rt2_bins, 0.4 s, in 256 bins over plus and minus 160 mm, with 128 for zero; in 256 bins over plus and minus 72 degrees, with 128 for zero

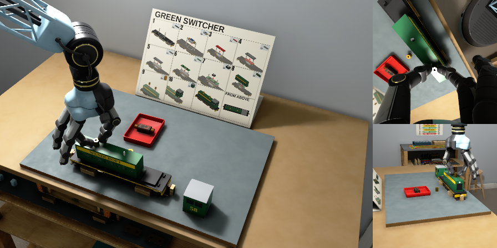R 511 -430 130, 0 -1 -100, -48 88 -1, 10, tips 0 -19 175, 30 95 177, 0 15 178, -30 94 176. Camera -246 -617 857, 75 -5 -66, -2 -100 5

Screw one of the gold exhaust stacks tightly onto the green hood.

0 126 127 126 128 128 131 255 128 124 129 128 128 128 128 134 130 128 128 128
